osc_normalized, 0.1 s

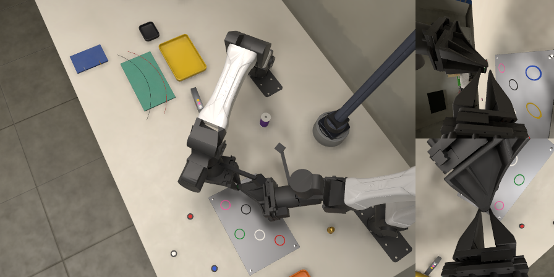R 356 10 86, -15 25 -96, 77 63 4, 17. L 343 24 85, 79 -44 -41, -33 26 -91, 17. Camera 581 215 1085, -21 -33 -92, -85 53 0

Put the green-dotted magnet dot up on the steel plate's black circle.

[0.003, -0.001, 0.000, 0.000, 0.000, 0.000, 0.64, 0.000, 0.002, -0.008, 0.004, -0.001, 0.005, 1.00]
